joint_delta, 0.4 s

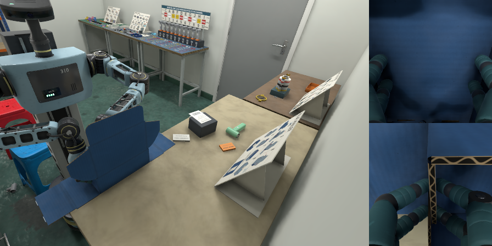R joints 82 36 -93 107 68 -80 -16, 486 -100 829, 25 0 -97, 2 100 1, 0, tips 18 -5 130, 19 11 130, -19 6 126, -19 -9 126. L joints 82 14 -93 80 84 -84 -115, 486 9 816, -1 0 -100, 100 -3 -1, 106, tips 19 62 131, 19 -60 131, -19 -60 132, -19 60 131. Torso joints 619. Base. Camera 1045 -247 1460, -50 64 -58, 75 65 7

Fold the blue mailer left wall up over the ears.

R503499504488507502475500t499507497i500497499m500494497r500506498 L506507503524499493526489t499492503i500513503m500512502r500486503 B500500500
